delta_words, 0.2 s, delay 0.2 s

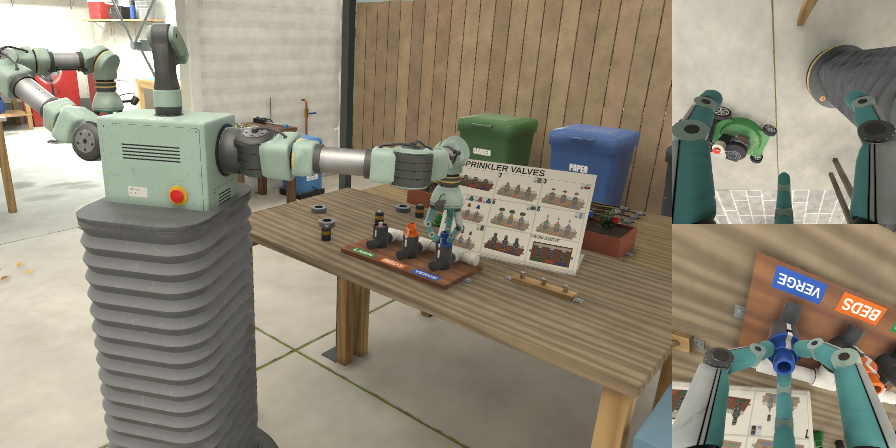R 313 535 1476, 0 100 0, -58 0 82, 26, tips 0 -21 145, 18 11 145, -18 11 145. L -697 331 1749, 0 100 0, 97 0 -24, 142, tips 0 82 147, 71 -41 147, -71 -41 147. Base. Camera 644, 1 32 95, 100 -2 0

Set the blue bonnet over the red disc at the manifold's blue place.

R down 5 close 15t500511495i484492491m517492491 L right 0 B500500500
